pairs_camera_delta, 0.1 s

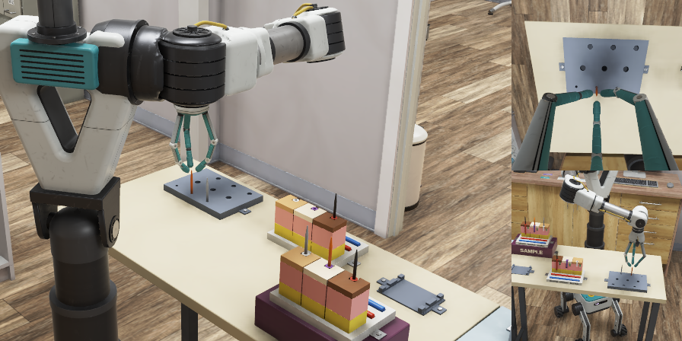R -154 -11 1923, -3 90 43, 28 42 -86, 18, tips 0 -15 200, 13 8 200, -13 7 200. Base. Camera 902, 3 -90 -42

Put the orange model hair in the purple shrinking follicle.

position x=-1 y=+24 z=+12 thumb thumb_x=+0 thumb_y=+1 thumb_z=+0 index index_x=+0 index_y=+0 index_z=+0 middle middle_x=+0 middle_y=+0 middle_z=+0 | base forward=+0 left=+0 turn_left=+0.0
